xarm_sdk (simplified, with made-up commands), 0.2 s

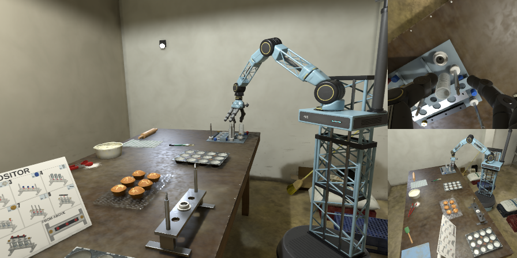R 213 -749 198, 4 -1 -100, 97 26 4, 54, tips 0 -39 176, 30 124 157, 0 38 178, -30 122 159. Base. Camera 1389 1069 566, -38 -90 -20, -92 39 -3
arm.set_servo_cartesian([212.7, -749.2, 197.8, 177.9, 1.2, 104.8])
arm.set_gripper_position(299)
arm.move_thumb(0.0, -39.2, 175.9)
arm.move_index(30.3, 124.5, 157.1)
arm.move_middle(0.0, 37.7, 178.3)
arm.move_ring(-30.3, 122.4, 159.1)
base.move(0.0, 0.0, 0.0)

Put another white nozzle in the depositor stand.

arm.set_servo_cartesian([214.8, -748.9, 198.6, 178.1, 1.2, 104.8])
arm.set_gripper_position(300)
arm.move_thumb(0.0, -39.3, 175.9)
arm.move_index(30.3, 124.3, 157.3)
arm.move_ring(-30.3, 125.6, 155.9)
base.move(-9.5, 0.1, -1.4)
